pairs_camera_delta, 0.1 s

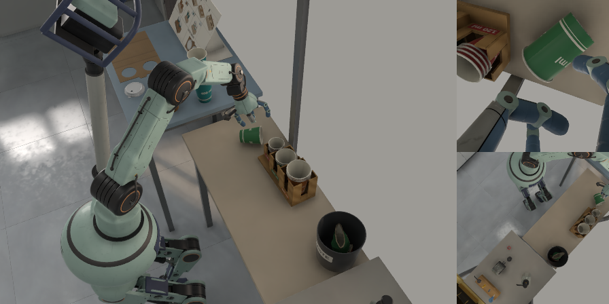R 107 -109 1796, 40 65 65, -7 -68 73, 81, tips 0 29 103, 50 29 146, -51 29 147. Base. Camera 1437, -6 -63 -77

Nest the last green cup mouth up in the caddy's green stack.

position x=+11 y=-3 z=-3 rotation rx=+5.5 ry=+1.7 rz=+11.7 grip=-1 thumb thumb_x=+0 thumb_y=+0 thumb_z=+0 index index_x=+0 index_y=+0 index_z=+0 middle middle_x=+0 middle_y=+0 middle_z=+0 | base forward=+0 left=+0 turn_left=+0.0
